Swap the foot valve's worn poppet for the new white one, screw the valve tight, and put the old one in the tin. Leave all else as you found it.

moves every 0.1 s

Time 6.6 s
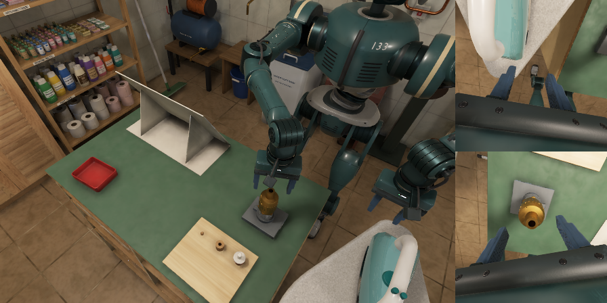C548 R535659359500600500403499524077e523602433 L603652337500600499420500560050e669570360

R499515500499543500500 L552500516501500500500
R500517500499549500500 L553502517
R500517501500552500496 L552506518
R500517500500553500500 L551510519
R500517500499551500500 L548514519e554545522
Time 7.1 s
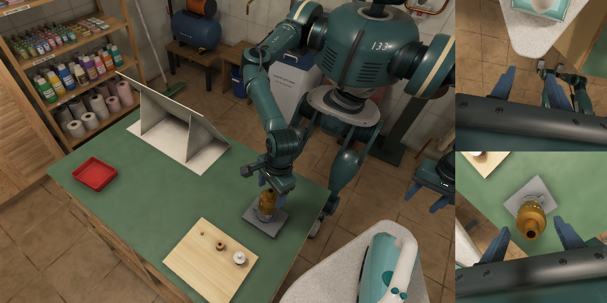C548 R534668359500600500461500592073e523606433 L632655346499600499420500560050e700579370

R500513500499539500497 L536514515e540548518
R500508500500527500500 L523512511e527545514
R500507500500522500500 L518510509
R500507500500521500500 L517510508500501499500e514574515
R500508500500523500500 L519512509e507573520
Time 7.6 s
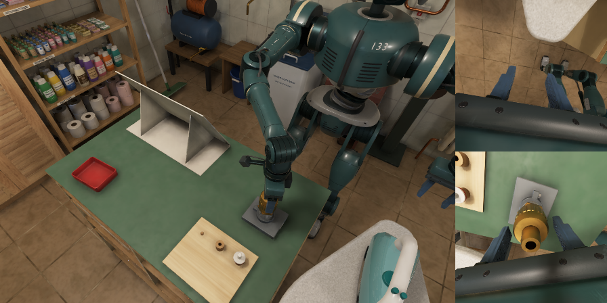C548 R534673359500600500517500599070e523609433 L645661352499600499421499561050e716612378

R500511500500531500500 L526518512e509562532
R500513500500539500503 L531522515e513542540
R500510500500534500500 L529519513e513519535
R500507500500523500497 L520513509e510504523
R499504500500511500500 L510506504e506498511
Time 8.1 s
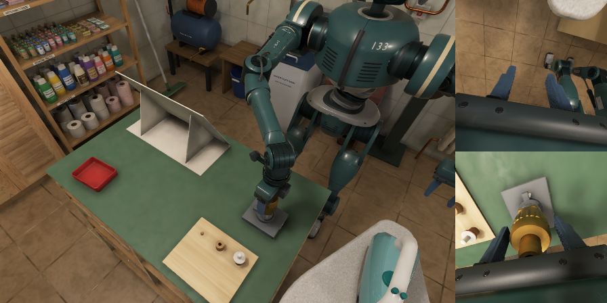C548 R535679359500600500568500573069e524612432 L659671358499600500421500561050e722632396

R499501500500503500476 Le501498502
hold
R500500500
hold
hold
hold
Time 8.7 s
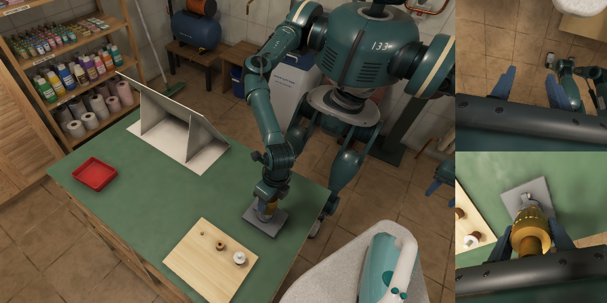C548 R534679359500600500570500571055e524612432 L660671358500600500421500561050e723632397

R500500500500485500500
R500500500500468500500
R500500500500455500500
R500500500500446500500
R500500500500442500500
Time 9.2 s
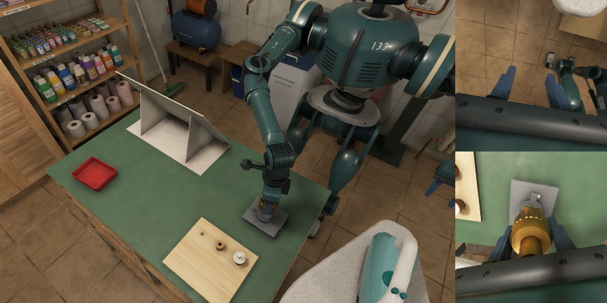C548 R534679359500600500525500597055e524612433 L660671358500600500421500561050e723632397

R500500500500442500500
R500500500501442500500
R500500500501442500500
R500500500501442500500
R500500500501442500500
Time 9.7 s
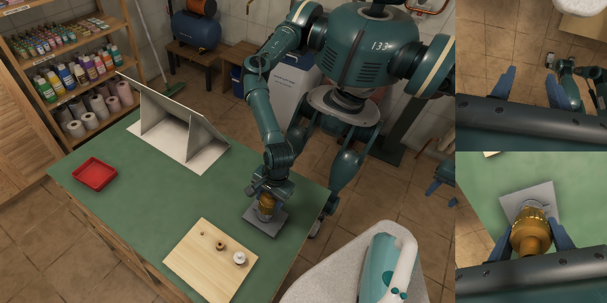C548 R534679359500600500417500556055e524612433 L660671358500600500421500561050e723632397

R500500500501442501500
R500500500500442501500
R500500500500442501500
R500500500500442501500
R500500500500441501500
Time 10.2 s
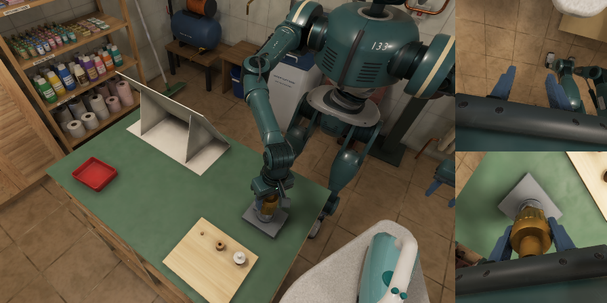C548 R534679359501600500413500450055e523613433 L660671358500600500421500561050e723632397

R500500500500441501500
R501500500500442501500
R501500500500442501500
R501500500501442500500
R501500500501442500500
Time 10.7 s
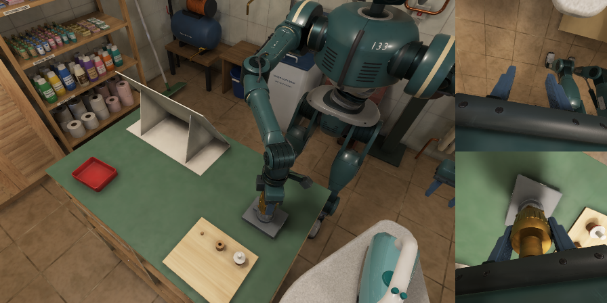C548 R534679359500600500507500400055e524613433 L660671358500600500421500561050e723632397

R501500500501442500500
R501500500501442500500
R501500500501442500500
R501500500501444500500
R500500501501452501500
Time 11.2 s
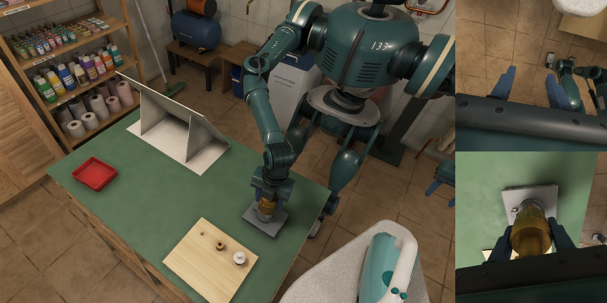C548 R534679359500600499592499461055e524613433 L660671358500600500421500561050e723632397

R500500500501463501500
R500500500501479501500
hold
R500501500500499501500
hold
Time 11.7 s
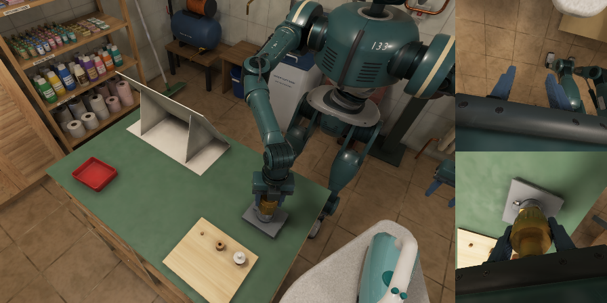C548 R534679359500600500600500496055e524613433 L660671358500600500421500561050e723632397

R500501500500502501514
R500501500500515501510
R500500500500530501500
R500499500500543501500
R500500500499552500500
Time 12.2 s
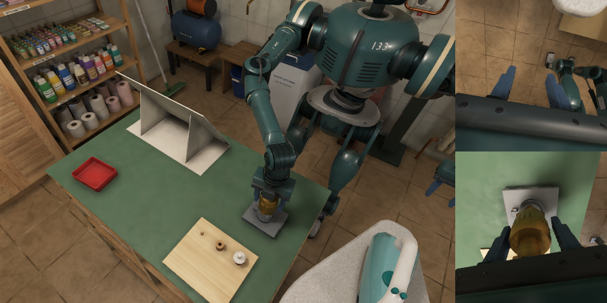C548 R535679359500600500585500447065e524613433 L660671358500600500421500561050e723632397

R499500500499556500500
R499500500500557500500
R500500500500557500500
R500500500499557500500
R500500500499557500500
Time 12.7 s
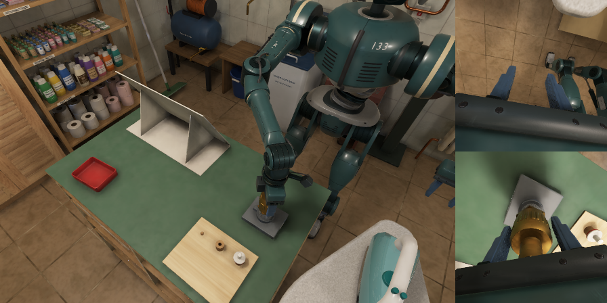C548 R534679359500600500491500400065e524613433 L660671358500600500421500561050e723632397

R500500500500557500500
R500500500500557500500
R500500500499557500500
R500500500499557500500
R500500500500557500500
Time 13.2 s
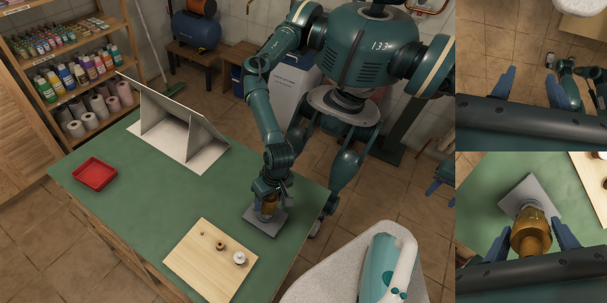C548 R534679359500600500407500462065e524613433 L660671358500600500421500561050e723632397

R500500500500557500500e501497499
R500500500500557500500
R500500500499557501500
R500500500500557501500
R500499500500556500500
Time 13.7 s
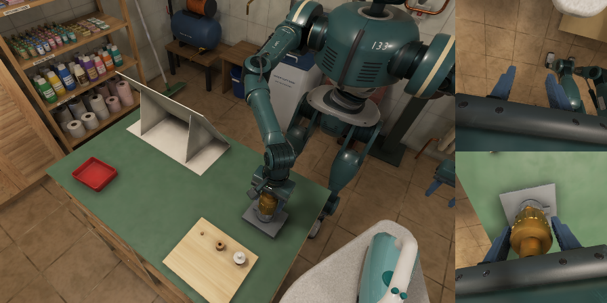C548 R534679359500600500424499565065e524612433 L660671358500600500421500561050e723632397

R500499500499557500500
R500500500499557500500
R500500500500557500500
R500500500500557500500
R500500500499557500500
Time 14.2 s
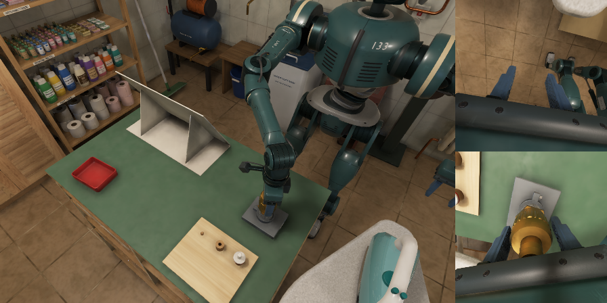C548 R534679359500600500523500597065e524612433 L660671358500600500421500561050e723632397

R500500500499557500500
R500500500500555500500
R500500500500547500500
R500500500500536500480
R500500500500520500500
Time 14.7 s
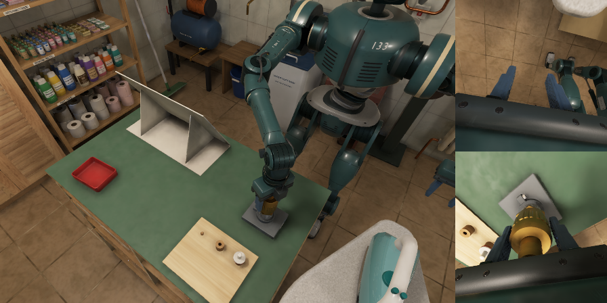C548 R534679359500600500589500546056e524612433 L660671358500600500421500561050e723632397

hold
R500500500500501500500
hold
hold
R500500500500485500500
R500500500500469500500
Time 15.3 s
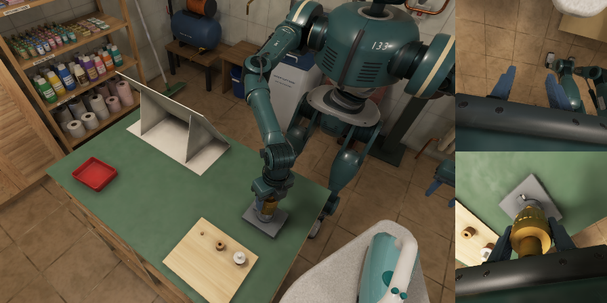C548 R534679359500600500586500551056e524612432 L660671358500600500421500561050e723632397

R500500500500456500500
R500500500500447500500
R500500500501444500500
R500500500501444500500
R500500500500443500500
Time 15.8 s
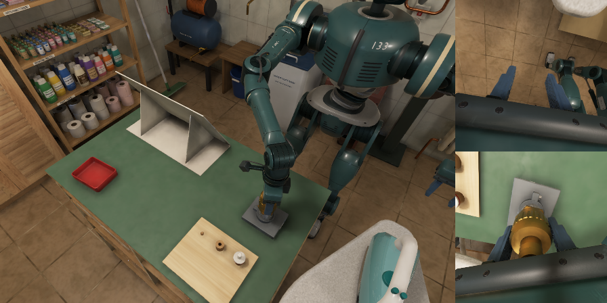C548 R534679359500600500505500600056e524612433 L660671358500600500421500561050e723632397

R500500500501443500500
R500500500501443500500
R500500500501443500500
R500500500501443500500
R500500500501443501500
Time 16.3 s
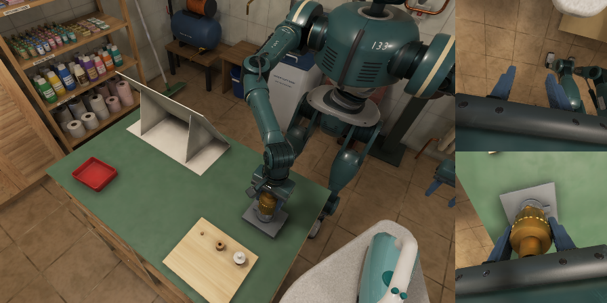C548 R534678359500600500414501550056e523612433 L660671358500600500421500561050e723632397

R500500500501443501500
R500500500501443501500
R500500500501443501500
R500500499500443501500
R500500499500443501500
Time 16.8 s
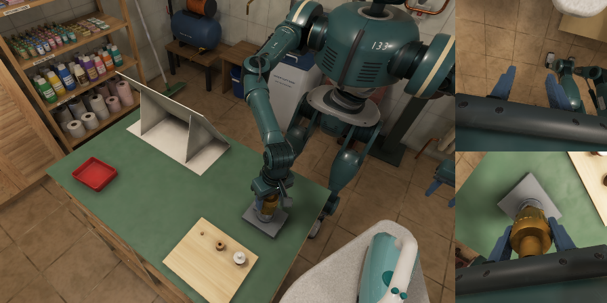C548 R534678359500600500410500456056e524613433 L660671358500600500421500561050e723632397

R501500500500442501500
R501500500500443500500
R501500500500443500500
R501500500500443500500
R501500500501443500500
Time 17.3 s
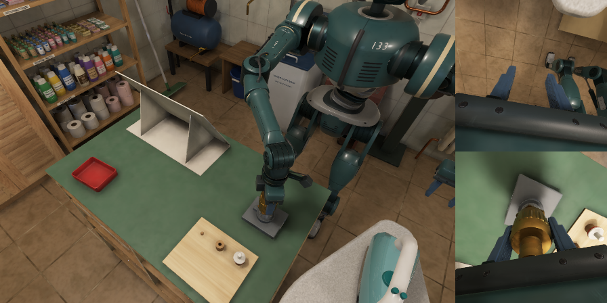C548 R534678359500600500510500400056e524613433 L660671358500600500421500561050e723632397

R501500500501443500500
R501500500501443500500
R501500500501443500500
R501500501501444500500
R501500501501452501500
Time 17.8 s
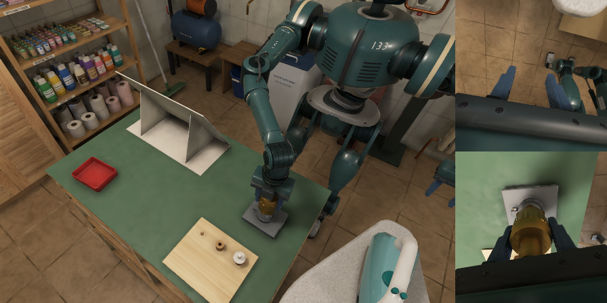C548 R534678359500600499593499463056e523613433 L660671358500600500421500561050e723632397

R501500501501464501500
R500500501501480501500
hold
hold
hold
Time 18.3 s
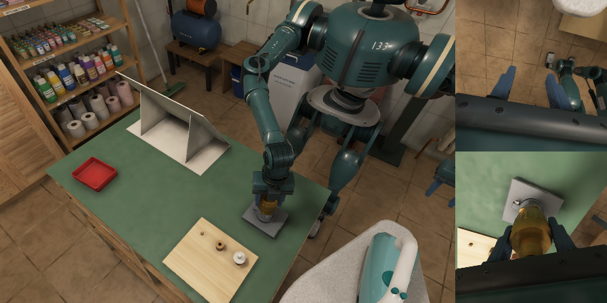C548 R534678359501600500600499496056e524613433 L660671358500600500421500561050e723632397

R500500501500515501514
R500500501500531501509
R500500500500544501500
R500500500500553500500
R500500500500556500500
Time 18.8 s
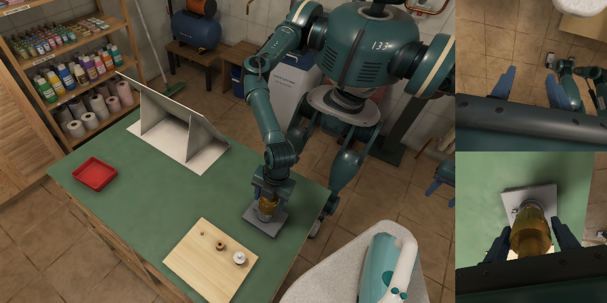C548 R535678359500600500578500438065e524613433 L660671358500600500421500561050e723632397

R499500500500557500500
R500500500500557500500
R500500500499557500500
R500500500499557500500
R499500500500557500500
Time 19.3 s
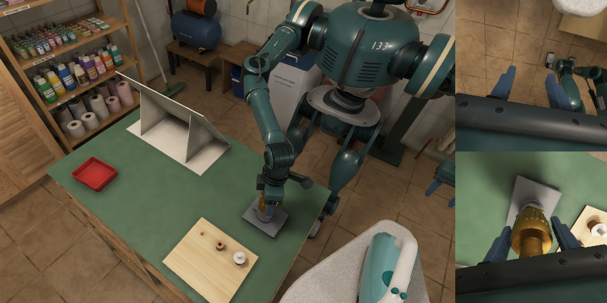C548 R534678359500600500481500402065e524613433 L660671358500600500421500561050e723632397

R500500500500557500500
R501500500499557500500
R500500500499557500500
R499500500500557500500e501495499
R500500500500557500500
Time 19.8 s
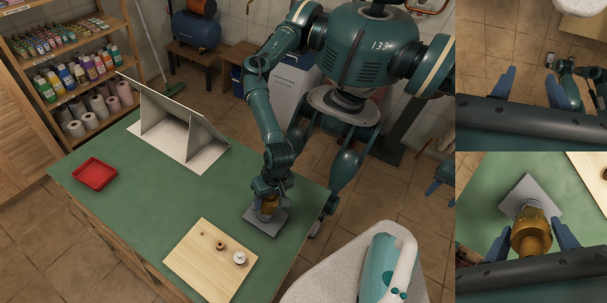C548 R534678359500600500404500473065e524612433 L660671358500600500421500561050e723632397

R500500500500557501500
R500500500500557500500
R500500500499556500500
R499500500499557500500
R499500500500557500500
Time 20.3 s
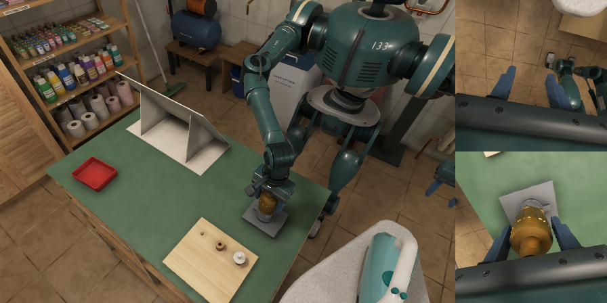C548 R534678359500600500432500573065e524611433 L660671358500600500421500561050e723632397

R500500500500557500500
R501500500500557500500
R500500500500557500500
R500500500500557500500
R500500500500557500500
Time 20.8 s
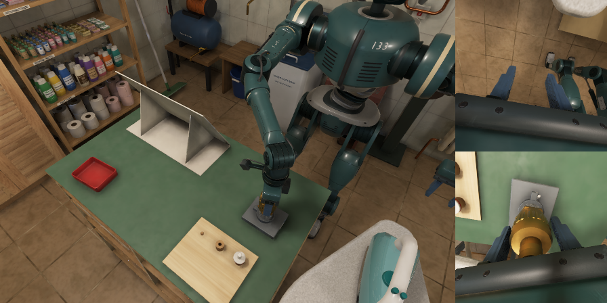C548 R534678359500600500534500594065e524611433 L660671358500600500421500561050e723632397

R500500500500555500500
R500500500500547500500
R500500500500536500480
R500500500500520500500
hold
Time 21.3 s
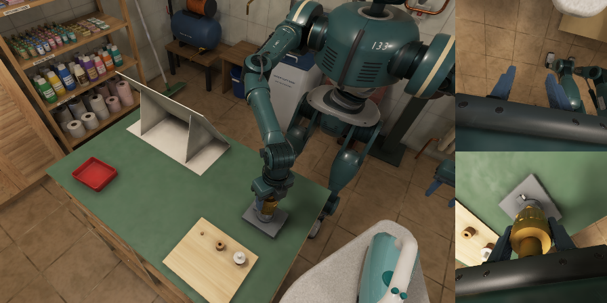C548 R534678359500600500590500544055e524611432 L660671358500600500421500561050e723632397

R500500500500501500500
hold
hold
R500500500500485500500
R500500500500469500500
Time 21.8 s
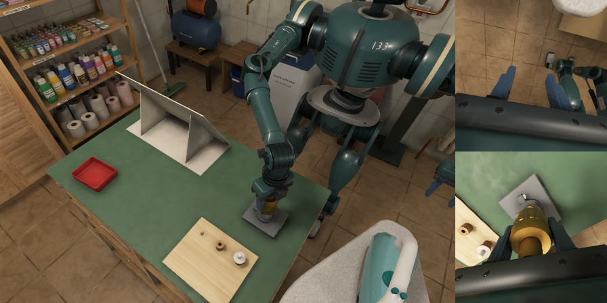C548 R534678359500600500582500557055e524611432 L660671358500600500421500561050e723632397

R500500500500456500500
R500500500500448500500
R500500500500444500500
R500500500500443500500
R500500500501443500500
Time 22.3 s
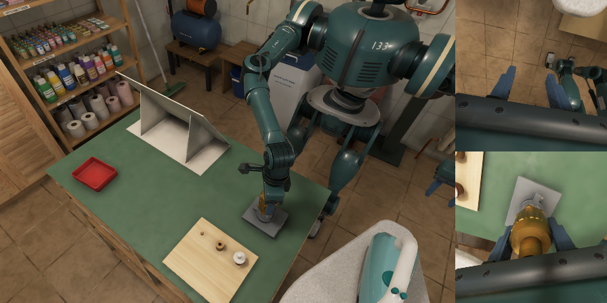C548 R534678359500600500494500600055e524611433 L660671358500600500421500561050e723632397

R500500500501443500500
R500500500501443500500
R500500500501443500500
R500500500501443501500
R500500500501443501500
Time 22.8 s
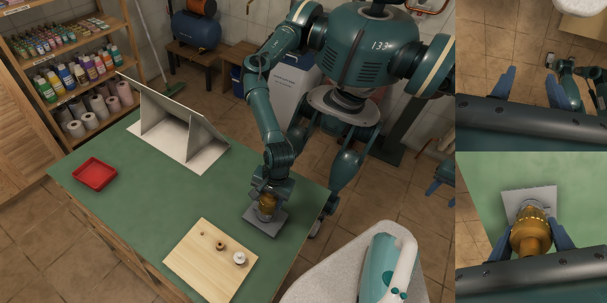C548 R534678359500600500408501540055e523612433 L660671358500600500421500561050e723632397

R500500500501443501500
R500500500501443501500
R500500500501443501500
R500500500501443501500
R500500500500443501500
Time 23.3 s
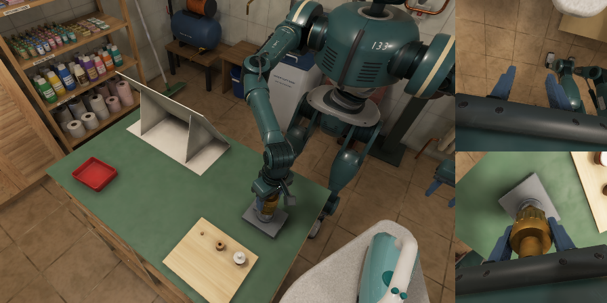C548 R534678359500600500416500446055e524612433 L660671358500600500421500561050e723632397

R500500500500443501500
R501500500500443501500
R501500500500443500500
R501500500500442500500
R501500500500442500500
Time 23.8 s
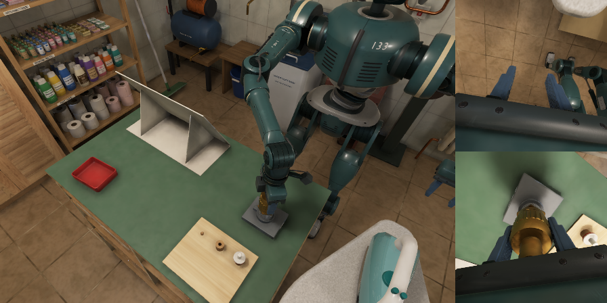C548 R534678359500600500510500401055e524612433 L660671358500600500421500561050e723632397

R501500500501443500500
R501500500501443500500
R501500500501443500500
R501500500501445500500
R500500501501453501500
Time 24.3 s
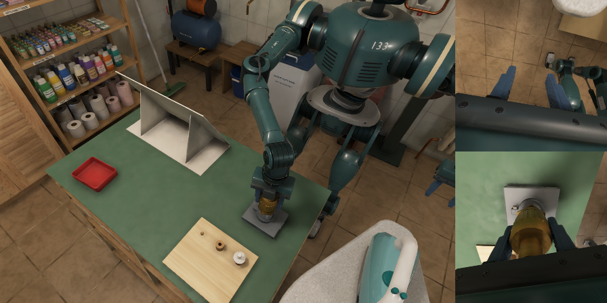C548 R534678359500600500596499471055e524612433 L660671358500600500421500561050e723632397

R500500501501463501500
R500500500501479501500
hold
hold
hold
R500500500500513501515
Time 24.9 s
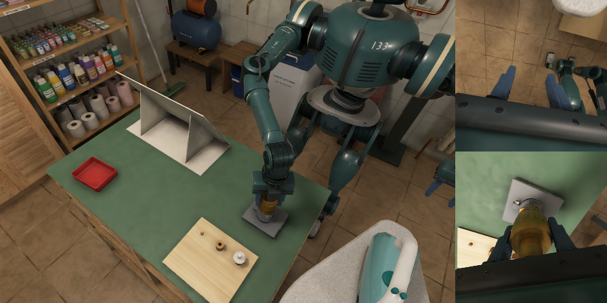C548 R534678359501600500600499497055e524612433 L660671358500600500421500561050e723632397

R500500500500527501510
R500500500500539501500
R500500500500547501500
R500500500500550500500
R499500500499550500500
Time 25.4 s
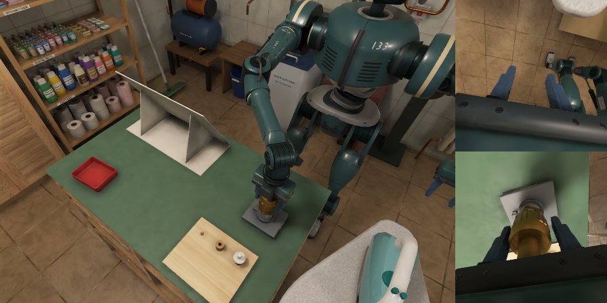C548 R535678359500600500571500429065e524612433 L660671358500600500421500561050e723632397

R499500501499550500500
R500500501500550500500
R501500500500550500500
R501500499500550500500
R500500500499550500500
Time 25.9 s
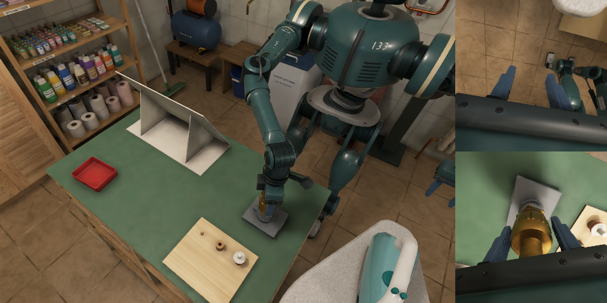C548 R535678359500600500492500400065e524612433 L660671358500600500421500561050e723632397

R500500500499551500500
R499500500500551500500
R500500500500548500500
R500500500499541500500
R500500500499532500480
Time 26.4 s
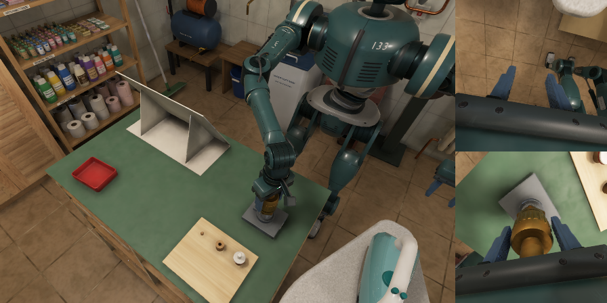C548 R534678359500600500411500454065e524612433 L660671358500600500421500561050e723632397

R500500500500518500500
hold
hold
hold
hold
R500500500500487500500
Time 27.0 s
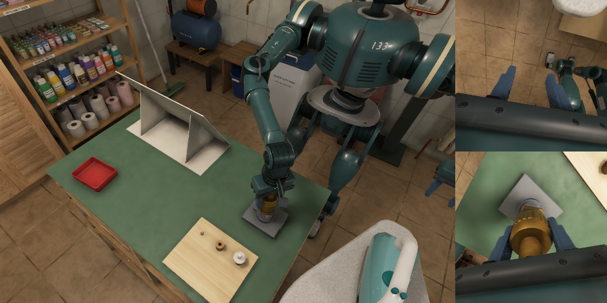C548 R534678359500600500405500469055e524612433 L660671358500600500421500561050e723632397

R500500500500473500500
R500500500500462500500
R500500500500454500500
R500500500500450500500
R500500500500450500500
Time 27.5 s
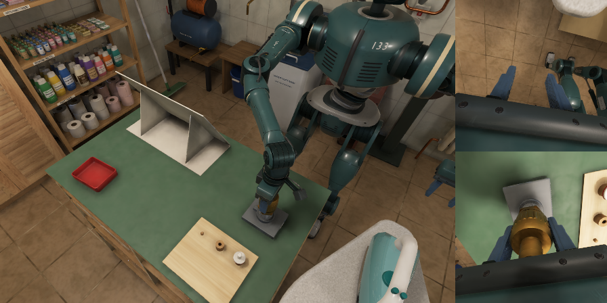C548 R534678359500600500443500418055e524613433 L660671358500600500421500561050e723632397

R500500500501450500500
R500500500501450500500
R500500500501450500500
R500500500501449500500
R500500500501449501500
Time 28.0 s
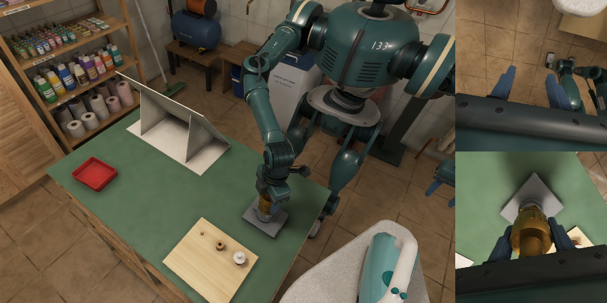C548 R534678359500600500536500407055e523613433 L660671358500600500421500561050e723632397

R500500500501450501500
R500500500501450501500
R501499500501451500500
R500497501501458500500
R500494500500468500500
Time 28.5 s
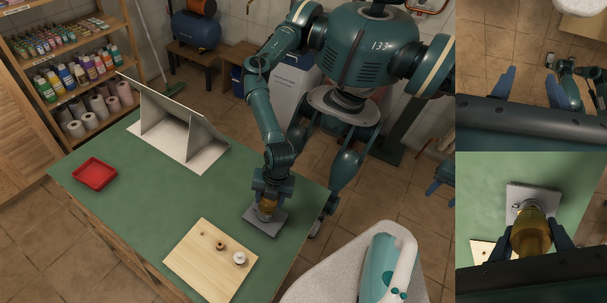C548 R534678359500600500597500474055e524613433 L660671358500600500421500561050e723632397

R500493500500483500500
R500496500500495500500
R500498500
hold
hold
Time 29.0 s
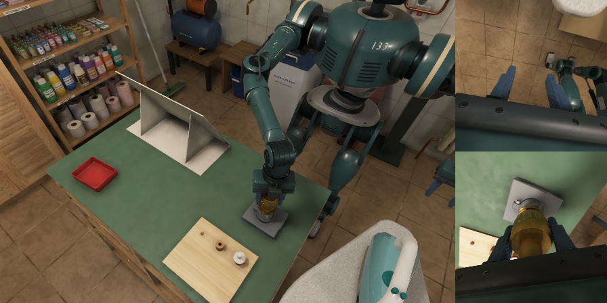C548 R534676359500600500600500496055e523612433 L660671358500600500421500561050e723632397

Le496509500
Le493519502
Le491522503
L500500500e489522503
R500498500 L498500500e489520501
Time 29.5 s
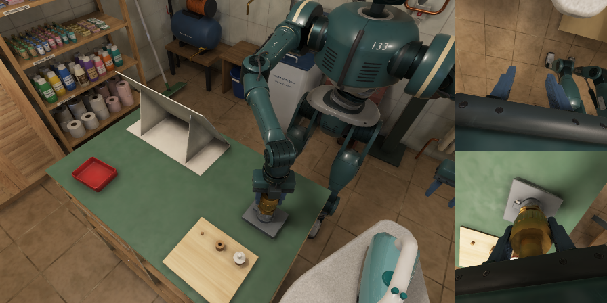C548 R534676359500600500600500496055e523612433 L660671358500600500421500561050e719641398

R500489500500501500500 L490498501e494503491
R500479500500503500500 L481496502e500483480
R500475503500504500500 L478494503e501472475
R499479507500505500500 L479495503e499473476
R499481508500505500500 L479495503e497473477
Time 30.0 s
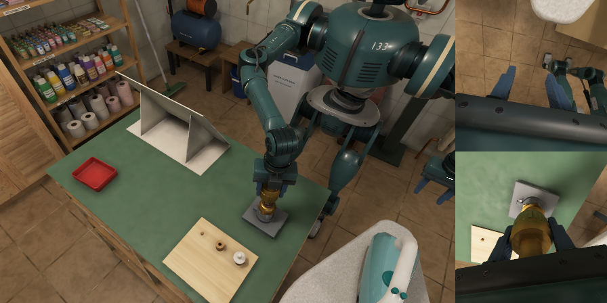C548 R534666361500600500599500489055e521607434 L649669360501600500421501561050e718633388

R499482508500504500500 L479494503e497465476
R499482507500504500500 L479494503e495448473
R498488508500503500500 L484496502e495455480
R498494509500502500500 L489497501e494482489
R499498510500502500500 L489498501e494501492
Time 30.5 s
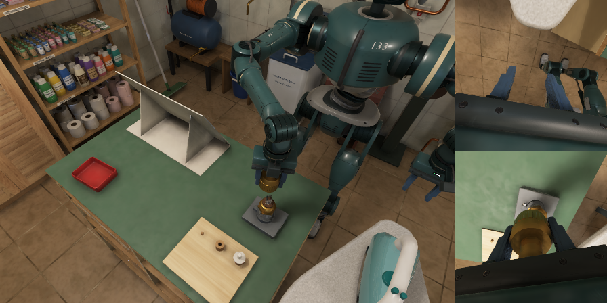C548 R533660366500600500599500483055e516603438 L641667361500600499421501561050e715614377

R498499510500502500500 L490497501e492511493
R498499510500502500500 L490497501e489517493
R498499510500502500500 L490498502e491517494
R498499510501502500500 L490498501e489514493
R498499510e493496508 L490497501
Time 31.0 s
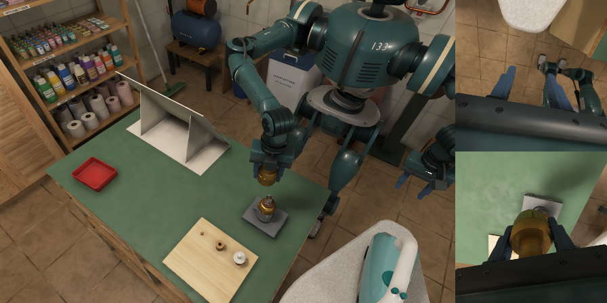C548 R532661371500600500598500480055e511603443 L635665362500600500421500561050e709622373

R499499510500501500500e492496509 L490497501
R498499510500502500500e492498509 L491498502
R498499510500502499500e493498507 L491498501
R498499511500502499500 L489497501
R496499525500504500500 L475494503
